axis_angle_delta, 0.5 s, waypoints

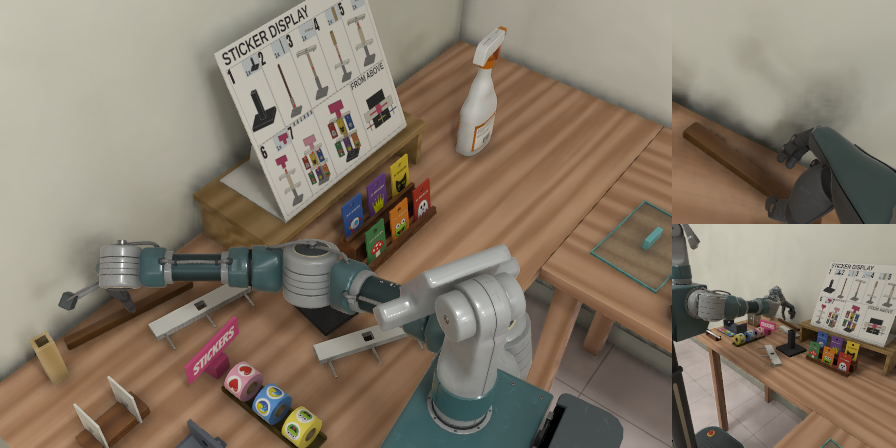R 764 -65 59, -5 -12 -99, 92 -39 0, 43, tips 15 18 124, 24 76 126, 6 76 125, -10 40 66, -21 39 60. Base. Camera -73 495 1209, 37 -59 -72, -85 -52 -1

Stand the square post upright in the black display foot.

position: 0.1 0.1 -3.5; rotation: 0.20 -0.01 -0.98 0.5; gripper: 3.3; thumb: 0.0 0.6 0.0; index: 0.0 -0.7 0.0; middle: 0.0 -0.5 0.0; ring: 0.0 0.0 0.0; little: 0.0 0.0 -0.1
base: 0.0 0.0 0.0
